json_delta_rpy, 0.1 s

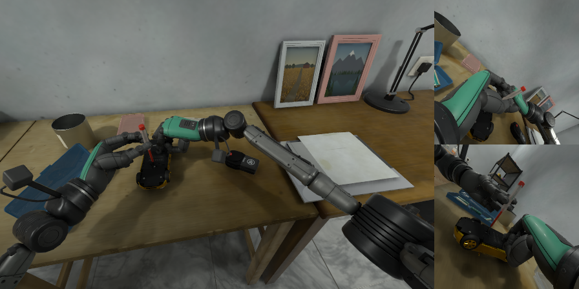R 615 98 50, 13 56 -82, 17 80 58, 0, tips 21 44 80, 17 50 125, 6 43 75, -10 40 66, -22 39 60. L 558 114 129, 40 -91 5, -92 -40 -2, 7, tips 15 -36 124, 24 -57 125, 6 -58 125, -10 -43 56, -22 -42 51. Base. Head -6 25. Camera 222 -9 417, 74 -9 -67, -10 -99 3

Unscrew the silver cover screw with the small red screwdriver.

{"right": {"index": {"index_x": -0.1, "index_y": 1.1, "index_z": 0.0}}, "left": {"position": {"x": 1.8, "y": 1.0, "z": -0.6}, "rotation": {"roll": -0.2, "pitch": 1.4, "yaw": 0.8}, "grip": 0.00}}
